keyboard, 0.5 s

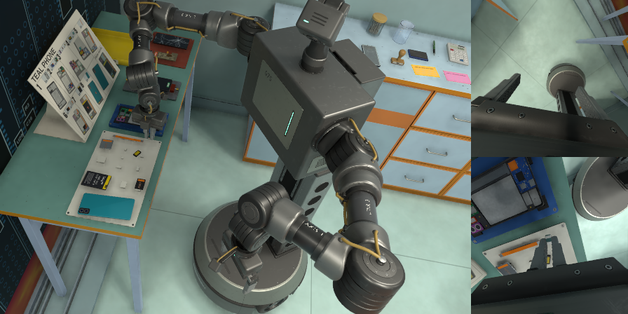R -142 1163 1007, 0 100 0, 97 0 -26, 11. L 148 972 432, 0 100 0, -46 0 89, 110. Base. Camera 2011, 12 77 63, 99 -15 0

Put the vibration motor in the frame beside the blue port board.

R> f7 w70 q7 x3
